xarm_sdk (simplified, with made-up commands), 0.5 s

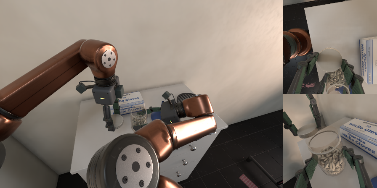R 596 -120 99, 38 78 -50, 90 -43 1, 75. L 588 -8 157, 0 0 -100, 92 -40 0, 71. Camera 247 -24 545, 75 -22 -62, -29 -96 0
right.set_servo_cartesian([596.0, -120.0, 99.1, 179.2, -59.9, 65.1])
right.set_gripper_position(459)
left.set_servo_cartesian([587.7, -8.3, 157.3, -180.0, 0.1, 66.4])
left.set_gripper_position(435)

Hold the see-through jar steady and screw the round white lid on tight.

right.set_servo_cartesian([579.3, -107.8, 51.5, 180.0, -59.8, 66.1])
right.set_gripper_position(402)
left.set_servo_cartesian([584.8, -55.8, 170.7, -179.9, -0.1, 66.4])
left.set_gripper_position(379)
